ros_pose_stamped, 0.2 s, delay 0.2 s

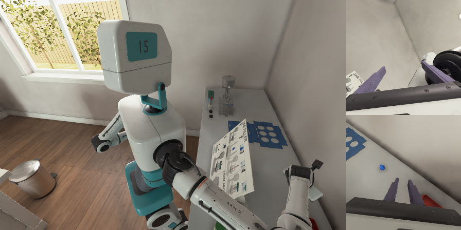R 587 -422 86, 56 -3 -83, -11 -99 -4, 32. L 179 188 328, 44 -46 77, -79 22 58, 128. Base. Camera -70 -517 823, 31 74 -60, 90 -43 -6
right_pose: {position: {x: 0.5867, y: -0.4216, z: 0.0865}, orientation: {x: -0.954, y: 0.058, z: -0.294, w: 0.003}}
right_gripper: {position: 0.0323}
left_pose: {position: {x: 0.1786, y: 0.1885, z: 0.3280}, orientation: {x: 0.333, y: 0.054, z: 0.527, w: 0.780}}
left_gripper: {position: 0.1280}
base: {forward: 0.0000, left: 0.0000, turn_left: 0.000}

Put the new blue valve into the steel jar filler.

right_pose: {position: {x: 0.6336, y: -0.3666, z: 0.0822}, orientation: {x: -0.942, y: -0.060, z: -0.329, w: 0.041}}
left_pose: {position: {x: 0.1787, y: 0.1886, z: 0.3280}, orientation: {x: 0.333, y: 0.054, z: 0.527, w: 0.780}}
